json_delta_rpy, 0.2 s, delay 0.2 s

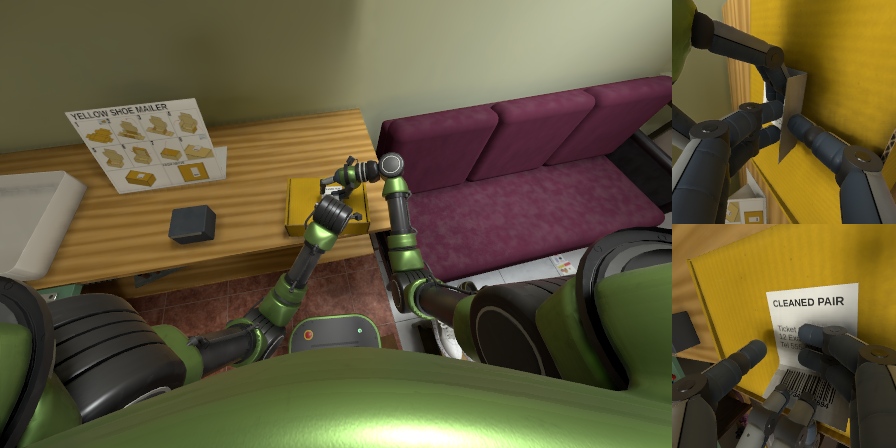R 578 -17 115, 10 56 -83, -6 -82 -56, 26, tips 0 -23 145, 12 20 146, -12 19 146. L 530 -25 123, 83 -4 -56, -56 2 -83, 3, tips 0 12 146, 12 -8 147, -12 -9 146. Base. Camera 122 -5 775, 45 -4 -89, -8 -100 0

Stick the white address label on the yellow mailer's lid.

{"right": {"position": {"x": 0.1, "y": 0.3, "z": 0.0}, "grip": 0.32, "index": {"index_x": 0.0, "index_y": 1.9, "index_z": 0.6}, "middle": {"middle_x": 0.0, "middle_y": 1.2, "middle_z": -0.8}}, "left": {"position": {"x": 2.5, "y": 0.7, "z": 4.4}, "rotation": {"roll": -0.2, "pitch": -3.0, "yaw": 0.1}, "grip": 0.18, "thumb": {"thumb_x": 0.0, "thumb_y": 2.0, "thumb_z": -1.0}, "middle": {"middle_x": 0.0, "middle_y": 1.6, "middle_z": 0.0}}}
